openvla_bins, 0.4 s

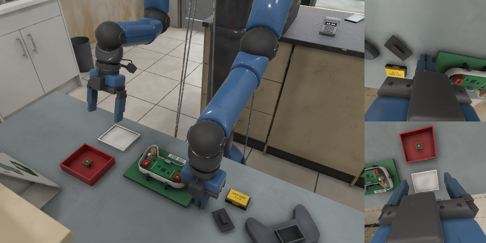R -233 -28 793, -17 91 37, -87 -32 38, 94. L 50 206 678, 1 77 64, -87 -31 38, 6. Base. Camera 1472, 0 -77 -64

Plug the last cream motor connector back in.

128 128 128 128 128 128 255 126 96 106 128 128 128 0 128 128 128
